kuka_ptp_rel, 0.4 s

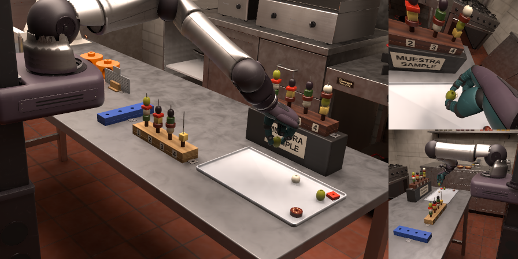R joints -9 87 -71 97 131 69 -76, 546 -272 116, 9 18 -98, 92 -40 1, 7, tips 15 32 124, 15 64 125, 6 44 63, -10 42 57, -22 41 51. Torso joints 857. Base. Camera -319 -1090 657, 54 74 -41, 82 -57 5

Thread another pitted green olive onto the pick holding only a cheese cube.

PTP_REL {A1 -8.64, A2 -3.12, A3 -1.75, A4 13.22, A5 -2.02, A6 11.06, A7 -12.12}
GRIP(0.0)
SET_thumb({thumb_x 1.1, thumb_y -0.3, thumb_z 0.4})
SET_middle({middle_x 0.0, middle_y 0.9, middle_z -0.5})
SET_ring({ring_x -0.9, ring_y 1.1, ring_z -1.0})
SET_little({little_x -0.3, little_y 1.0, little_z 0.2})
